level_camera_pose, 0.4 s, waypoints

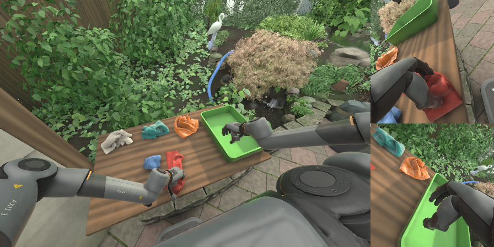R 246 572 421, 0 100 0, -33 0 94, 45, tips 16 16 124, 26 77 125, 6 78 125, -15 78 121. L -49 722 225, -9 99 -8, -65 -12 -75, 52, tips 17 -11 123, 27 -79 124, 6 -80 125, -16 -80 121. Base. Camera 746, 0 73 68, 100 0 0
R562643355500600500467500594045t500500500i500500500m500500500r500500500 L488681306491599492435488425052t500500500i500500500m500500500r500500500 B500500500

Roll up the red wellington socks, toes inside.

R561643355500600500467500594045 L487681305492599493435489425065t500505500i501491500m500490499r500495500
